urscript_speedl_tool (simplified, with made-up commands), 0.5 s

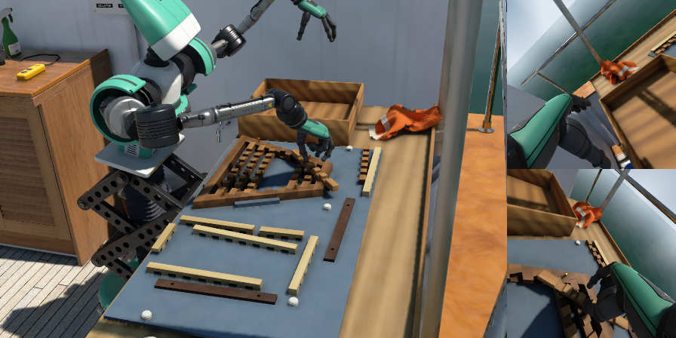R 121 746 1430, -4 100 4, 92 2 39, 6, tips 15 30 124, 21 68 125, 6 34 76, -13 69 121, -19 33 63. L 187 576 2001, 0 100 0, -95 0 32, 96, tips 15 12 123, 21 -106 124, 4 -106 125, -12 -107 122, -28 -104 102. Base. Camera 1677, -3 48 88, 100 6 0

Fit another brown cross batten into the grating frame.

right: speedl(in_tool([-0.003, -0.002, 0.043, -0.01, 0.09, -0.06]), a=5)
right: rq_move(240)
right: set_thumb([0.000, 0.000, 0.000])
right: set_index([0.000, 0.000, 0.000])
right: set_middle([0.000, 0.000, 0.000])
right: set_ring([0.000, 0.000, 0.000])
right: set_little([0.000, 0.000, 0.000])
left: speedl(in_tool([0.000, 0.000, 0.000, 0.00, 0.00, 0.00]), a=5)
left: rq_move(0)
left: set_thumb([0.000, 0.000, 0.000])
left: set_index([0.000, 0.000, 0.000])
left: set_middle([0.000, 0.000, 0.000])
left: set_ring([0.000, 0.000, 0.000])
left: set_little([0.000, 0.000, 0.000])
set_base([0.000, 0.000, 0.000])
